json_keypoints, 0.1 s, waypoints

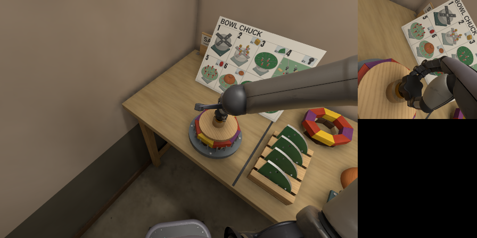R 458 -187 993, 1 0 -100, 94 -35 1, 30, tips 0 17 103, 25 59 105, 8 61 105, -8 36 47. Base. Head -6 54. Camera 123 -10 1451, 58 -6 -81, -10 -100 0
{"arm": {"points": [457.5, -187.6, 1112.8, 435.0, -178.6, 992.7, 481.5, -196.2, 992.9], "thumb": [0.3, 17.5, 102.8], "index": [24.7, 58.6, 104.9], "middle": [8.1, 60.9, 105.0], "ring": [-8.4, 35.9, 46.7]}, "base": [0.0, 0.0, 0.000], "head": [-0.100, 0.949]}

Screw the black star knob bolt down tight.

{"arm": {"points": [458.6, -187.0, 1113.6, 443.2, -180.9, 993.5, 474.2, -193.4, 993.6], "thumb": [26.2, 60.8, 80.1], "index": [16.5, 32.7, 93.9], "middle": [4.4, 37.5, 94.2], "ring": [-8.3, 35.1, 47.2]}, "base": [-0.1, 0.1, 0.000], "head": [-0.085, 0.941]}
